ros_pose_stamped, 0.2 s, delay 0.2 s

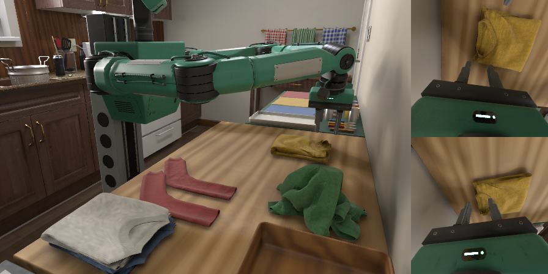R 752 -71 107, 0 21 -98, -100 0 0, 40. L 752 66 104, 0 -21 -98, -100 0 0, 40. Base. Camera 775 -951 352, -41 86 -32, 90 43 -1
right_pose: {position: {x: 0.7517, y: -0.0708, z: 0.1074}, orientation: {x: -0.702, y: 0.704, z: 0.076, w: 0.074}}
right_gripper: {position: 0.0405}
left_pose: {position: {x: 0.7516, y: 0.0661, z: 0.1039}, orientation: {x: 0.704, y: -0.702, z: 0.074, w: 0.074}}
left_gripper: {position: 0.0402}
base: {forward: 0.0000, left: 0.0000, turn_left: 0.000}

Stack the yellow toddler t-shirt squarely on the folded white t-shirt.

right_pose: {position: {x: 0.7445, y: -0.0700, z: 0.1063}, orientation: {x: -0.703, y: 0.704, z: 0.070, w: 0.080}}
left_pose: {position: {x: 0.7443, y: 0.0647, z: 0.1024}, orientation: {x: 0.704, y: -0.703, z: 0.080, w: 0.069}}
base: {forward: 0.0002, left: 0.0000, turn_left: 0.000}
